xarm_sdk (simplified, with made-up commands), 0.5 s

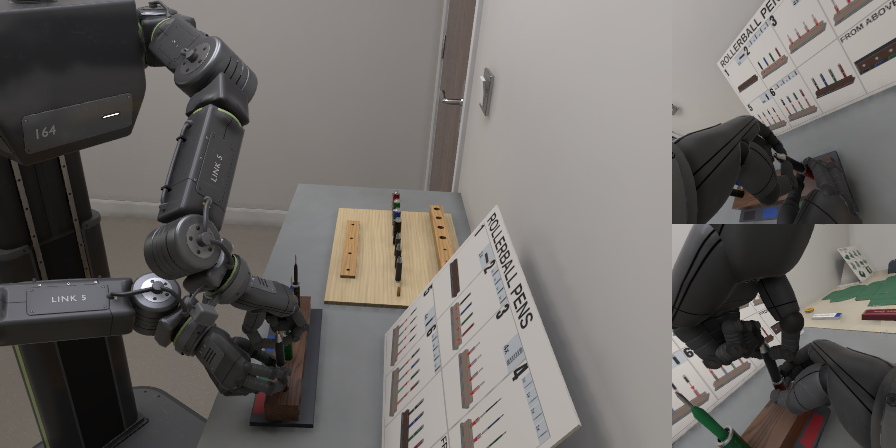R 581 -39 72, 49 69 -53, 82 -58 0, 7, tips 13 29 104, 20 47 105, 6 50 105, -9 36 47, -18 35 43. L 579 -38 116, 3 7 -100, -58 -81 -7, 1, tips 15 -30 90, 15 -49 91, 6 -37 56, -8 -34 51, -17 -33 46. Base. Camera 977 -480 616, -51 73 -46, 81 58 2
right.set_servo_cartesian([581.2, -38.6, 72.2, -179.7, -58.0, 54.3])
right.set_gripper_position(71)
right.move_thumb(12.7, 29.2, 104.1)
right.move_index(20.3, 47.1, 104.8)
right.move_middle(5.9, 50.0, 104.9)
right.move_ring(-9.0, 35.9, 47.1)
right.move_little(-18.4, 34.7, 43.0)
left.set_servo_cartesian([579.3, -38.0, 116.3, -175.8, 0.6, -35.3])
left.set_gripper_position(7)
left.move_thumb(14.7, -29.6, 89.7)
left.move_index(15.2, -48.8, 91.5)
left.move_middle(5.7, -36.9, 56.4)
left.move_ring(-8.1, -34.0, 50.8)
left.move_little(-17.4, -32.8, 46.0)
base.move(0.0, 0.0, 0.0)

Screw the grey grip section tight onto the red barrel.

right.set_servo_cartesian([579.6, -39.4, 72.4, -179.7, -58.1, 54.4])
right.set_gripper_position(0)
right.move_thumb(14.0, 44.8, 98.5)
right.move_index(18.0, 36.9, 100.5)
right.move_middle(5.2, 42.1, 101.8)
right.move_ring(-9.2, 36.1, 47.0)
right.move_little(-18.1, 34.7, 43.0)
left.set_servo_cartesian([578.8, -38.1, 116.4, -176.2, 1.4, -49.4])
left.set_gripper_position(0)
left.move_thumb(16.8, -45.3, 80.3)
left.move_index(19.3, -31.8, 80.1)
left.move_middle(5.7, -37.9, 52.5)
left.move_ring(-8.1, -34.4, 48.0)
left.move_little(-17.5, -33.8, 43.7)
